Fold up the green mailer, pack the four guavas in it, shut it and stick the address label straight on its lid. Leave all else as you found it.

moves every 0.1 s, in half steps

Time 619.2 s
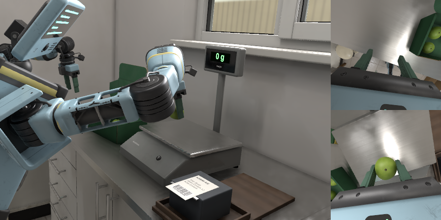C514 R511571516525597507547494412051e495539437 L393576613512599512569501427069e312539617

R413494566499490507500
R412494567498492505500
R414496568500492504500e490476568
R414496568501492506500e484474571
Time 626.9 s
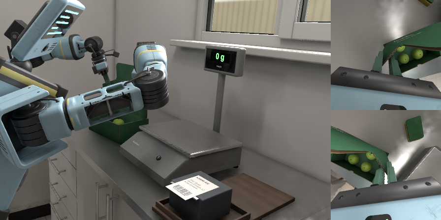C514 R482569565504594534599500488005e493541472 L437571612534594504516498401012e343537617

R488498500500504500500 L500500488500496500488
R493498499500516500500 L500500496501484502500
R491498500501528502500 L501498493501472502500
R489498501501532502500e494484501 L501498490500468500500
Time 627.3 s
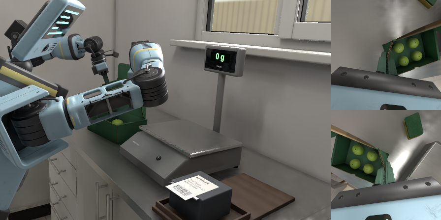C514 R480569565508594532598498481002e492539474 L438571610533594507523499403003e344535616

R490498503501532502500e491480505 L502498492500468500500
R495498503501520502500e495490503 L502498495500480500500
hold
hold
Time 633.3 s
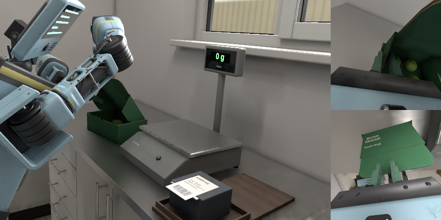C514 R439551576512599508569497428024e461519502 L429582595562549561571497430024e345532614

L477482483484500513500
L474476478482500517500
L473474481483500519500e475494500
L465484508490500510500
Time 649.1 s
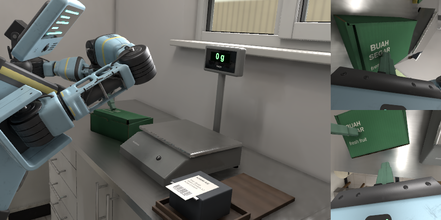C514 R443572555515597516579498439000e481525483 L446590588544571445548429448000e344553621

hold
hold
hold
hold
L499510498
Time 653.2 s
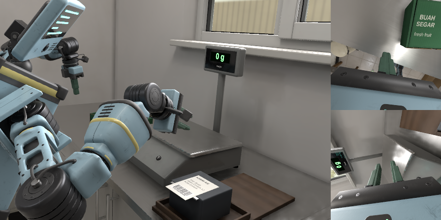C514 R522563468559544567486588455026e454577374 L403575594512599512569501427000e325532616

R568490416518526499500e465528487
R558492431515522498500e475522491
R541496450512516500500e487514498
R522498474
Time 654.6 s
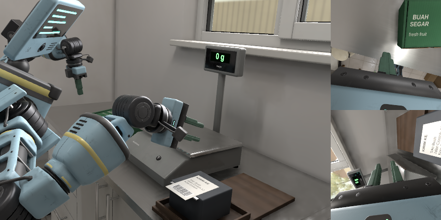C514 R524561440575537555477592469026e434582369 L408575593513599511561501420000e331532622

B496530439
B496531438
B496529441
B496525450
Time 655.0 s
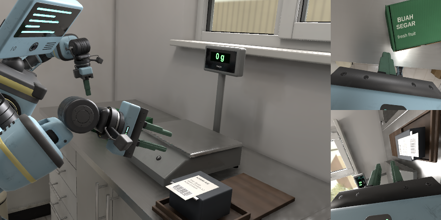C514 R503561420584537540472592474026e402582366 L417575592515599508545501411000e348532634

B497519463
B498511478
hold
hold
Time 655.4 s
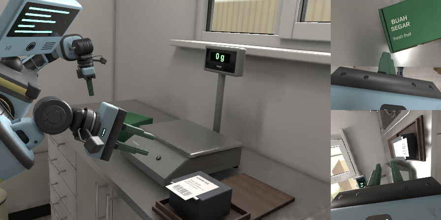C514 R496561415586537535470592475026e388582367 L420575591515599507540501408000e355532638

hold
hold
hold
hold
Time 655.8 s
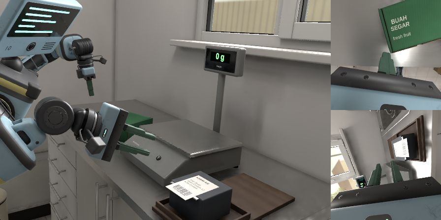C514 R496561415586537535470592475026e389582367 L420575591515599507540501408000e355532638

hold
R503522498
R506548499
R508570498500502500500e476514502
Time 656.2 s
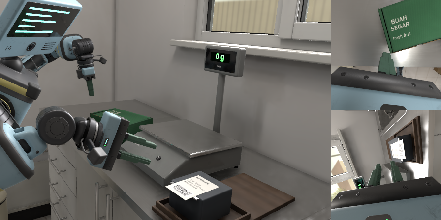C514 R497568415586537535470592475026e386582367 L420575591515599507540501408000e355532638

R508580498e474518503
R508568498e481514504
R506550499
R503528501
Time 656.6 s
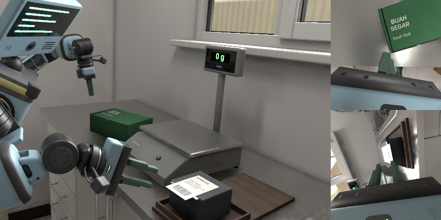C514 R499581414586537535470592476026e382585368 L420575591515599507540501408000e355532638

R500510500
hold
hold
hold
R520516507
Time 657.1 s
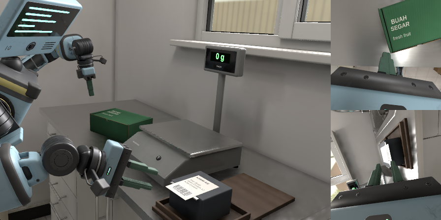C514 R499582414586537535470592476026e382585368 L420575591515599507540501408000e355532638

R541532516500502500500
R551540522e546492500
R553538521
R545526519
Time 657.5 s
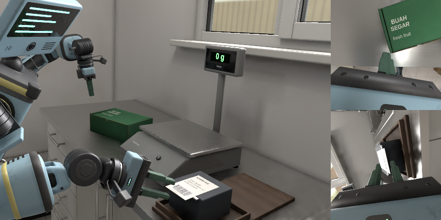C514 R509589418586537534470592476026e391583367 L420576591515599507540501408000e355532638

R533516514497500499500e537472500
R517508506e517476497
hold
R500500500
hold
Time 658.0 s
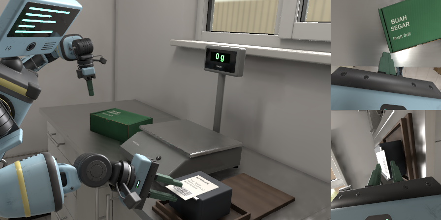C514 R514591420586537534470592475026e396579367 L420575591515599507540501408000e355532638

R500500500500500500474
hold
R498498501
R498498501
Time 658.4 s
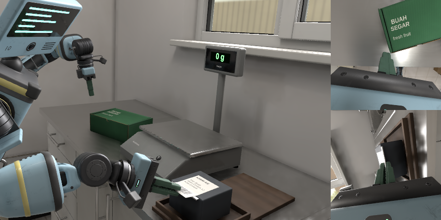C514 R514590420587536534472593476002e396579367 L420575591515599507540501408000e355532638

R497510499
R497510499
R497508499498500505500
R497508499
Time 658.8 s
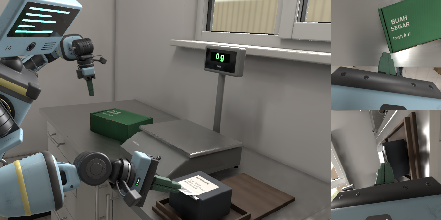C514 R514589420587535534472593476000e396579367 L420576591515599507540501408000e355532638

R497504499
R498492501
R501476502
R501458502
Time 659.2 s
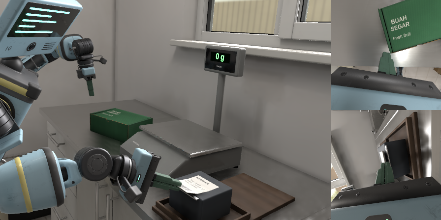C514 R514587421587537534470592476000e397578367 L421575591515599507540501408000e355532638

R498448501
R497434499e510498501
R495420498e515500503
R490410506e520490503
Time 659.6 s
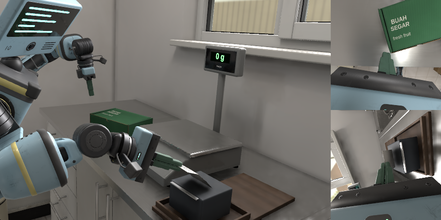C514 R513573420586537534470592475000e400577367 L420575591515599507540501408000e355532638

R482414521500498500500e519482501
R475438553500496500500e522474502
R467470580500496500500
R464486596500496500500
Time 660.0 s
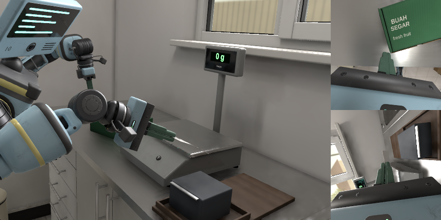C514 R508559431586537535470592475000e404572368 L420576591515599507540501408000e355533638

R466494599500494500500
R466498599500494500500
R465500597500494500500
R463498598500494500500
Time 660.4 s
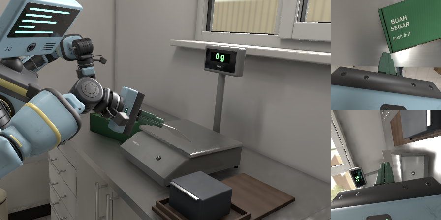C514 R500558452584537539472592474000e413567370 L420575591515599507540501408000e355533638

R464498600500494500500
R464498600500494500500
R464498600e570456548
R465498597500496500500
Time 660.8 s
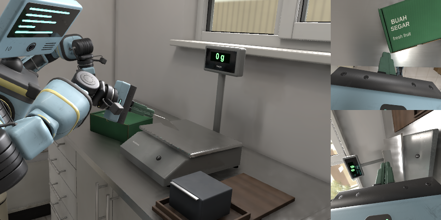C514 R492558474583537542473592473000e428559378 L420575591515599507540501408000e355532638

R463496598500494500500
R463500598500494500500
R465496597500496500500e570450585
R464498600500494500500e563446593
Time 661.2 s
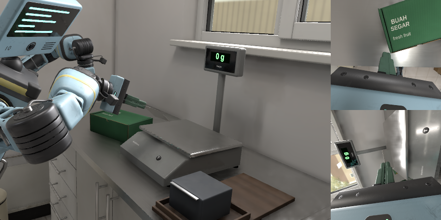C514 R485557493582536545475593472000e445548394 L420576591515599507540501408000e355532638

R464498600 L501498502
R463498598500496500500 L507496508492492498500
R463498598500494500500 L512494518483484498500
R464496600499494498500e531464609 L515490523478480498500
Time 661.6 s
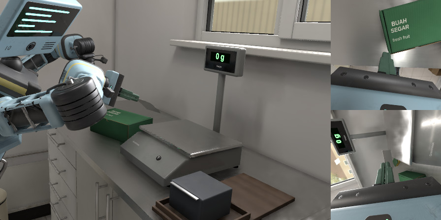C514 R477557518580536548476593472000e457539417 L422575592516599502545495411000e353534639

R463498598499494498500e521466612 L517490523476478497500
R463498598500494500500e514474611 L517490523476478497500
R463496598500494500500e507480608 L518488524477478497500
R463498598500494500500e500484607 L518488524477478497500
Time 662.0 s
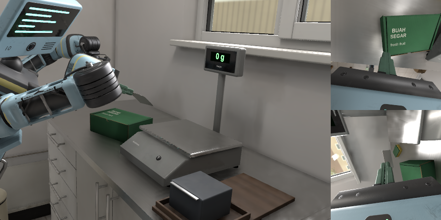C514 R469556540578535551478593470000e461533442 L426572598518598487559479422000e350537641

R463498598500494500500e493486602 L520488523476478497500
R462498597500494500500e486490599 L520488523477478499500
R465498593500494500500e482496595 L520488523478478498500
R472496577e482496574 L517488523480480497500
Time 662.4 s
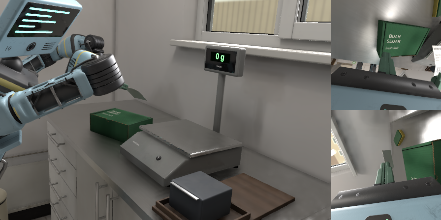C514 R461556561576536554479593469000e459531464 L430569603522594474571466438000e348540642

R478498556502496499500 L513492520483482498500
R487498530 L508494510489490497500
L503498501
L501500497500500500500
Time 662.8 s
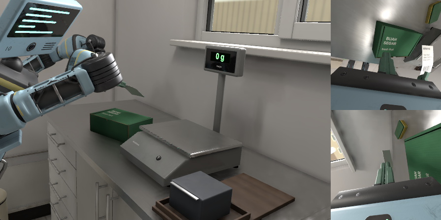C514 R458556569576535555480593469000e457530471 L432568605526591468575460447000e347541643

hold
hold
hold
R502524503
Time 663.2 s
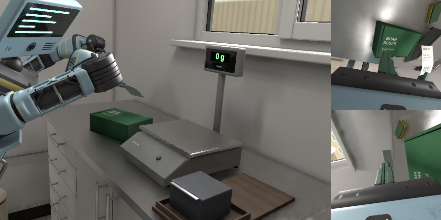C514 R458556569575535556480593469000e457530471 L432568605525591468575460448000e347541643

R504550507
R506568510
R504572511 L504500500
R503566510 L519506489
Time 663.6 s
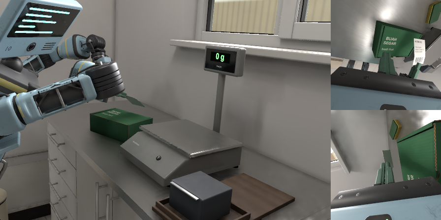C514 R459567570575535556480593469000e459538474 L432568605525591468575460447000e347541643

R504554507 L538514479
R504542503e501518511 L558522468
R499530498e499508507 L570528461
R493526492 L575530458
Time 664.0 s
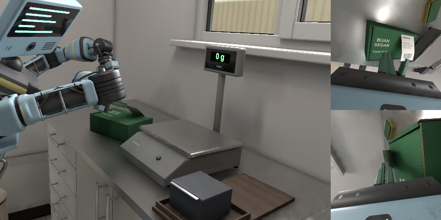C514 R459578572575535556480593470000e459542476 L444573598525591468575461447000e358540640

R491524489 L578530459
R493524488 L576530460e571496467
R493524488 L575532458
R492524490 L569538459
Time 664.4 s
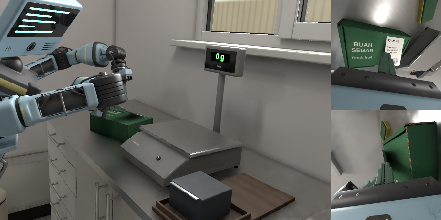C514 R458583569575535556480593470000e460545476 L460580589525591468575461447000e374540632

R493526492 L561546462
R495528496 L546544472
R499526498 L527536483
R497516499 L511532491
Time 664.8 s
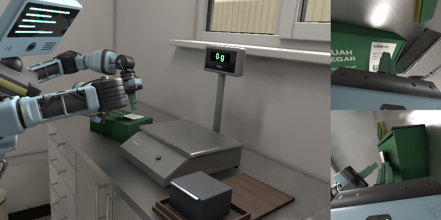C514 R457589568575535556480593470000e461548477 L470589582525591468575461447000e384544627

L503530498
R500500500 L500526500
L498520501
L498512501
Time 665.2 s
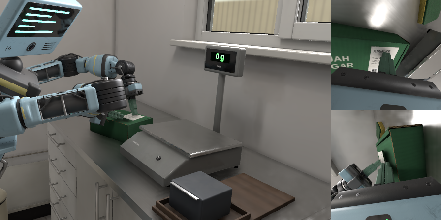C514 R457590568575535556479593470000e461549477 L471594581526591468575460447000e384546627

hold
hold
R502496499500500500512
R502492499
R502490499
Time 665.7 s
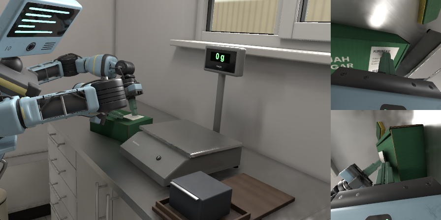C514 R457590568575535556479593469000e461548477 L471594581526591467575459447000e384547628

R499496498
R494496490
R488496482
R486496471498500501500
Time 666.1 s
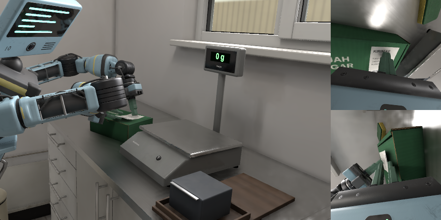C514 R455588566575535556479593470012e461548476 L471594581526591468575459447000e384547628

R495492462494500506500 L500508500
R525486459490502515500 L499496498
R554482456485502522500e514472422 L494482494
R566480454481500527500 L484478479
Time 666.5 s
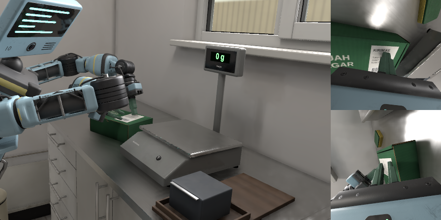C514 R460585557572546552470588463012e463544464 L470592581526591468575460447000e384546627

R566478454481498527500 L474484466e489478501
R566478454480500525500 L475502468
R566476454480500525500 L483516477
R564478455482500526500 L492524490
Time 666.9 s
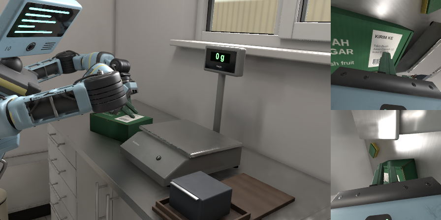C514 R473581547562565544456575451012e464540448 L466591575526591468575460447000e382543628

R563478456484500525500 L498522497
R550484463484500520500 L499500498
R534488474487500514500 L496484493
R518492488493500508500 L485478477
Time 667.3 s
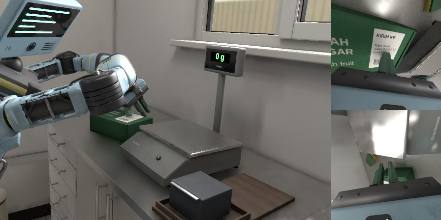C514 R485577539550580535444560443012e463539441 L465593574526591468575460447000e382543628

R506498494 L472484463
L473500464
L482516476
R501500502 L490524487
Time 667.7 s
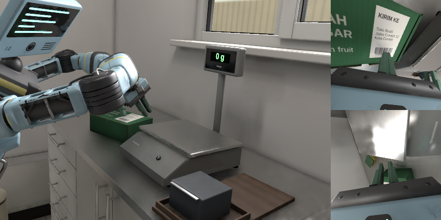C514 R486577537548581533443558442012e463539441 L460592567526591468575460447000e381542628

L495524496
L500514500
hold
L500508500
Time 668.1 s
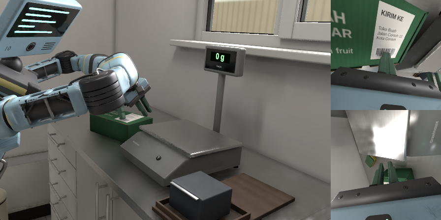C514 R486576537548581533443558442012e463539441 L459594566526591468575460447000e381543629

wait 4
R502502499
hold
hold
hold
L500478500e500486496
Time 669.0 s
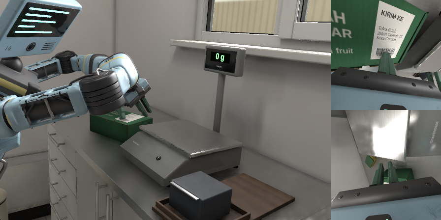C514 R486577537548581533443558442012e463539441 L459594566526591468575460447000e381543629

L500452500e498472492
L502456499
hold
hold
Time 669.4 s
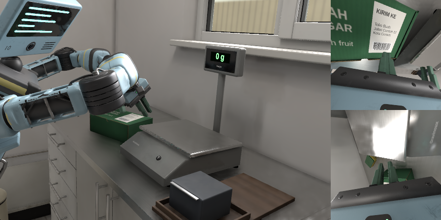C514 R486577537548581533443558442012e463539441 L459587566526591468575460447000e381539628

hold
R494476494500500500540 L491474505500500500540
R490452487500500500540 L480448509500500500540
R488446486502500499540e487468489 L451438511500500500540
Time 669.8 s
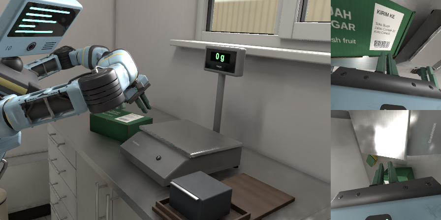C514 R486572536548581533443558442012e462537440 L457582567526591468575460447013e379537628

R491456489500500500540e490476490 L424442512500500500540
R494472494500500500540 L411448513500500500533
R497490499500500500540 L411454513
R500500500500500500540 L423464511e438488521
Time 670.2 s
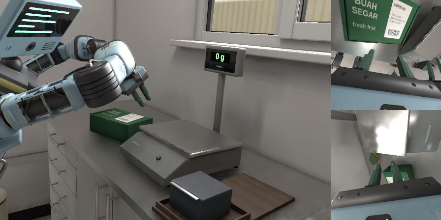C514 R484565534548581534443558442033e461533438 L439570571526591468575460448061e364534635

R500502500500500500527 L447474507
L470486503
hold
hold
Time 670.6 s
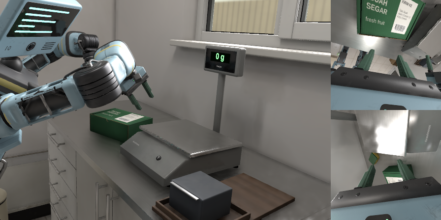C514 R484565534548581534443558442060e461533438 L432566572526591468575460447061e358532637

hold
hold
hold
hold
